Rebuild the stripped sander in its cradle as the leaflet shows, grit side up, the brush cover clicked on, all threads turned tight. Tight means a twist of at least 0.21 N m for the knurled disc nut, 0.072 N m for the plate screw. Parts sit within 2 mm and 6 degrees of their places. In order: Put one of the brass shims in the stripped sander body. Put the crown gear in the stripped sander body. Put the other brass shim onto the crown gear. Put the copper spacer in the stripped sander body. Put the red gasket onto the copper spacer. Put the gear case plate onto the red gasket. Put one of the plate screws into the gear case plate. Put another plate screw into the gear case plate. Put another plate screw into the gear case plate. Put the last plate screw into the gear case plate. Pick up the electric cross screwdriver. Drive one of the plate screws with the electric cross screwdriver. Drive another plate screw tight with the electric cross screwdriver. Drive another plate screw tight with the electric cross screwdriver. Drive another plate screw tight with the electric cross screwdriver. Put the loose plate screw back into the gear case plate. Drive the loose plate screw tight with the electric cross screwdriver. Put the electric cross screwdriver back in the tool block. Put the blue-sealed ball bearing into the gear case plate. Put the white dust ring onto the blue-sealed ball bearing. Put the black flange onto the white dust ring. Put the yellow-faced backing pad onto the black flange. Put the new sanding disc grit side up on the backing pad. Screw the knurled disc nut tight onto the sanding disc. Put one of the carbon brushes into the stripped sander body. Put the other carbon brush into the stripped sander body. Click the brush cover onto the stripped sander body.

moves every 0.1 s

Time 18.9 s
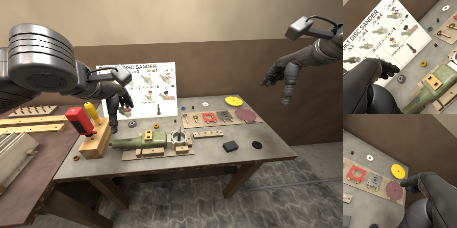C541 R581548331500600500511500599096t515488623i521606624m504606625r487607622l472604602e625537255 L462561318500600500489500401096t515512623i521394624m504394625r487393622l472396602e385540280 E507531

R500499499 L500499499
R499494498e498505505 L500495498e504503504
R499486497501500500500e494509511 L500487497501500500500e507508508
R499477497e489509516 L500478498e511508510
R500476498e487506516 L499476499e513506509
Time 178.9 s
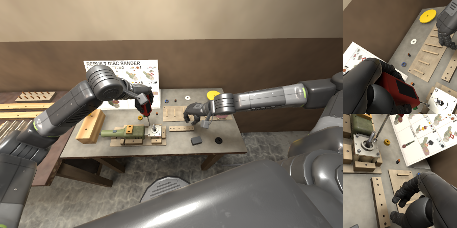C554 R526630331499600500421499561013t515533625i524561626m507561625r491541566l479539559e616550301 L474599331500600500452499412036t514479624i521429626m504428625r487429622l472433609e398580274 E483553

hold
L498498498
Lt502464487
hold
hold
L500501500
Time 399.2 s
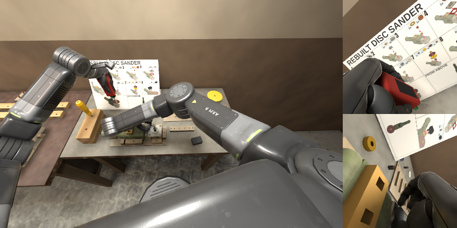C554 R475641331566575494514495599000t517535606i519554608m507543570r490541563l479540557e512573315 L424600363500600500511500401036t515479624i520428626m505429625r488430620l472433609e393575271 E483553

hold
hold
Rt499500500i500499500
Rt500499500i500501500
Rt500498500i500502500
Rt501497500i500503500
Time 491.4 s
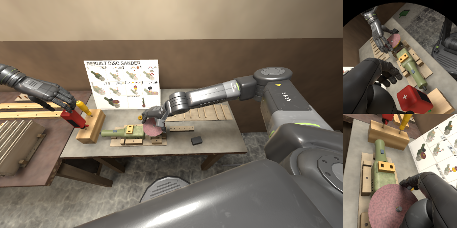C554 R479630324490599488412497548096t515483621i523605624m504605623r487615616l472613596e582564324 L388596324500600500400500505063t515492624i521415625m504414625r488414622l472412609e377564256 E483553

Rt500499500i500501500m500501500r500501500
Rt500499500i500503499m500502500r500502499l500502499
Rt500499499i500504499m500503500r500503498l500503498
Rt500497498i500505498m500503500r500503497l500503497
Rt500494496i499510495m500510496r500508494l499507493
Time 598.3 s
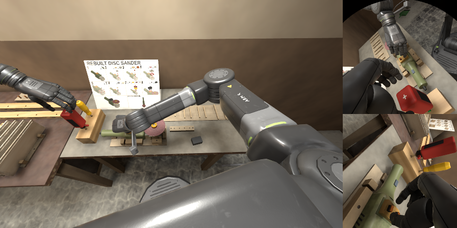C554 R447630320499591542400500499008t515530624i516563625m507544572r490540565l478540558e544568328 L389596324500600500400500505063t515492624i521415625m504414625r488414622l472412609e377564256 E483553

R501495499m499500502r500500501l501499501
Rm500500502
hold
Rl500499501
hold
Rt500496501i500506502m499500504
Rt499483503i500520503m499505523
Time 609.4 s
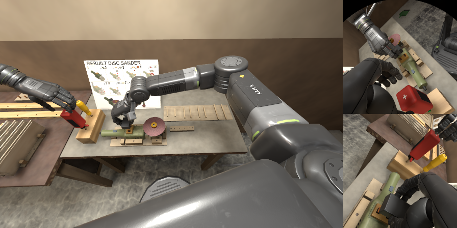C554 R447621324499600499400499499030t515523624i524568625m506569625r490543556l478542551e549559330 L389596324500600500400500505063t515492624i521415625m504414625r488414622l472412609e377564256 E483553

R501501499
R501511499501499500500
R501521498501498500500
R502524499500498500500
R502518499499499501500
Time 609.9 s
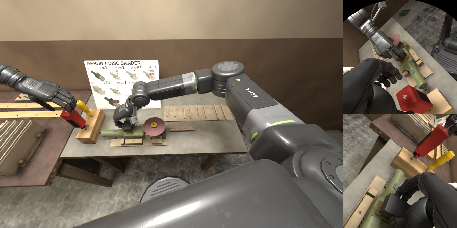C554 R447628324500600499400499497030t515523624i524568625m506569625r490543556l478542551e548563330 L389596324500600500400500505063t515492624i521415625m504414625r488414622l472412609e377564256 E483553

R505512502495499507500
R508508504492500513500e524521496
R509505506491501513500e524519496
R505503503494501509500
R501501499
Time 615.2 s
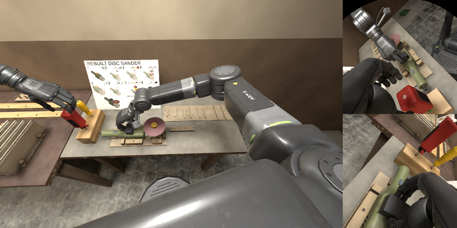C554 R447634324499600500400499497038t516519625i524572626m507572626r490543556l478542551e547566329 L389596324500600500400500505063t515492624i521415625m504414625r488414622l472412609e377565256 E483553

Rt499496500m500506500r500499504l500499503
Rr500498507l501498505
Rl500499504
R501497499r500500503
R501493499t500501500r500500502l500500502e498492502
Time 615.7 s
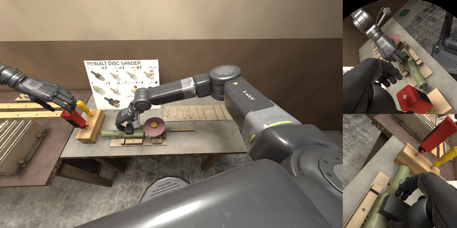C554 R447634324499600500400499497047t515515625i524578626m507577626r490541563l478540557e547566329 L389596324500600500400500505063t515492624i521415625m504414625r488414622l472412609e377564256 E483553

R501481499r500500502e500486503
R501464500l501500502
R501450500r500500502
R501445499
R502456499
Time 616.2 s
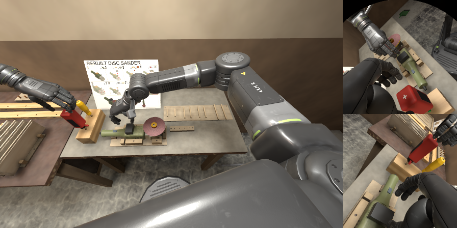C554 R447618324499600500400499497046t515516625i524578626m507577626r490541566l479540559e549556331 L389595324500600500400500505063t515492624i521415625m504414625r488414622l472412609e377564256 E483553

R502474499
hold
hold
hold
hold
L502484499e499490501
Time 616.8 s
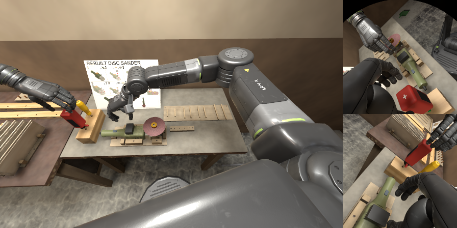C554 R447612324499600500400499497046t515516625i524578626m507577626r490541566l479540559e549553331 L389595324500600500400500505063t515492624i521415625m504414625r488414622l472412609e377564256 E483553

L501469497e497481501
L501458489e492474493
L502460479e488476484
L502466469e484479471
L502475465e485487469
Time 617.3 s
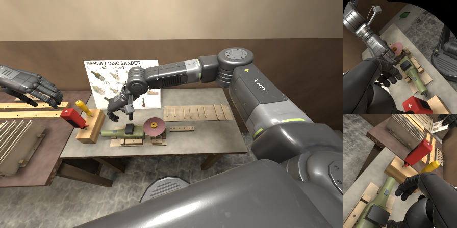C554 R447612324499600499400499497046t515516625i524578626m507577626r490541566l479540559e549553331 L389579315500600501400500505063t515492624i521414625m504414625r488414622l472412609e373555250 E483553

L501486474
hold
hold
L502499501
hold
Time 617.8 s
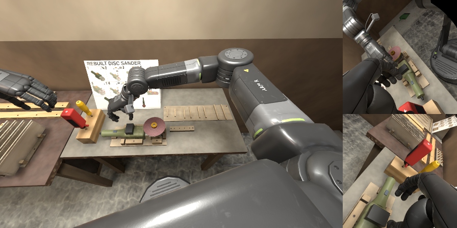C554 R447612324499600499400499497046t515516625i524578626m507577626r490541566l479540559e549553331 L389577311500600500400500505063t515492624i521414625m504414625r488414622l472412609e371553245 E483553

hold
hold
L502498499
hold
R501499500
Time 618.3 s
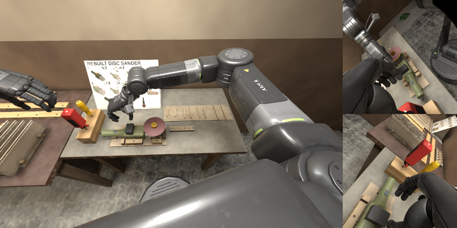C554 R447612324499600500400499497046t515516625i524578626m507577626r490541566l479540559e549553331 L389577311500600500400500505063t515492624i521415625m504414625r488414622l472412609e371553245 E483553

hold
hold
hold
hold
hold
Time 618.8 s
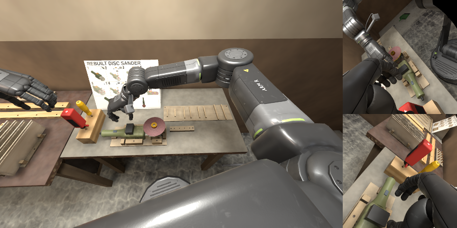C554 R447612324499600500400499497046t515516625i524578626m507577626r490541566l479540559e549553331 L389577311500600500400500505063t515492624i521415625m504414625r488414622l472412609e371553245 E483553

hold
hold
hold
hold
hold
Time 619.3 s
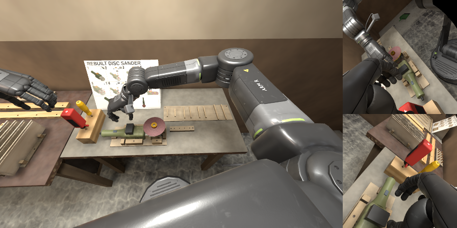C554 R447612324499600500400499497046t515516625i524578626m507577626r490541566l479540559e549553331 L389577311500600500400500505063t515492624i521415625m504414625r488414622l472412609e371553245 E483553

done
